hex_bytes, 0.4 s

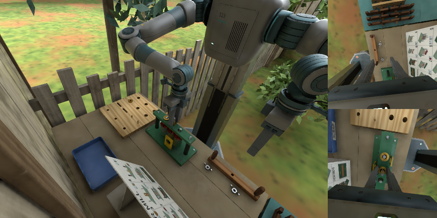R 95 538 526, 0 100 0, 74 1 68, 30. L 338 389 292, 0 100 0, -74 0 -68, 58. Base. Camera 683, 6 66 75, 100 -9 0

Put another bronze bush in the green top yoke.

80A801856800800800FFD8008008008008008008C3800800800
